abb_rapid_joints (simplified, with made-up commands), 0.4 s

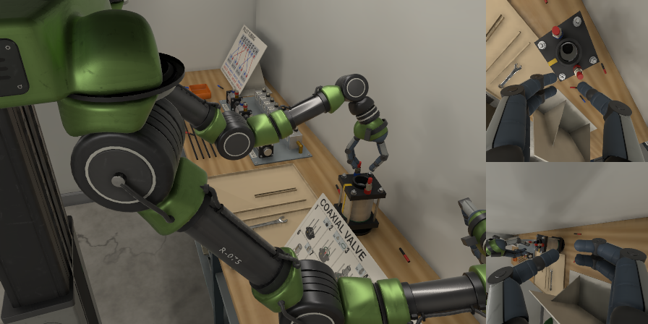R joints 21 35 70 88 -93 80, 739 -242 1188, 50 61 -62, 10 -75 -66, 20, tips 0 -19 129, 12 18 130, -12 18 131. L joints -3 41 72 27 -81 140, 738 134 1120, 1 0 -100, 68 -73 1, 31, tips 0 25 146, 12 -23 146, -12 -23 147. Torso joints 768. Base. Camera 65 -679 1780, 29 78 -55, 94 -34 1
T_ROB_R: MoveAbsJ [20.8,35.3,70.4,87.9,-92.6,79.7], v10, fine, tool0;
T_ROB_R: g_MoveTo 20.1;
T_ROB_R: Set_thumb [0.0,-19.2,129.2];
T_ROB_R: Set_index [11.5,18.1,130.5];
T_ROB_R: Set_middle [-11.5,17.8,130.6];
T_ROB_L: MoveAbsJ [-3.2,40.5,71.9,26.7,-81.4,139.5], v10, fine, tool0;
T_ROB_L: g_MoveTo 30.8;
T_ROB_L: Set_thumb [0.0,24.8,146.0];
T_ROB_L: Set_index [11.5,-23.2,146.2];
T_ROB_L: Set_middle [-11.5,-23.0,146.7];
Set_torso [768.0];
Set_base [0.0,0.0,0.0];

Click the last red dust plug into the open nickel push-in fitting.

T_ROB_R: MoveAbsJ [20.9,35.2,70.6,87.9,-92.6,79.8], v10, fine, tool0;
T_ROB_R: Set_thumb [0.0,-19.3,129.2];
T_ROB_R: Set_index [11.5,17.4,130.2];
T_ROB_R: Set_middle [-11.5,17.7,130.2];
T_ROB_L: MoveAbsJ [-0.2,26.3,102.0,28.4,-84.6,139.3], v400, fine, tool0;
T_ROB_L: Set_thumb [0.0,25.3,145.9];
T_ROB_L: Set_index [11.5,-23.2,145.9];
T_ROB_L: Set_middle [-11.5,-22.3,146.0];
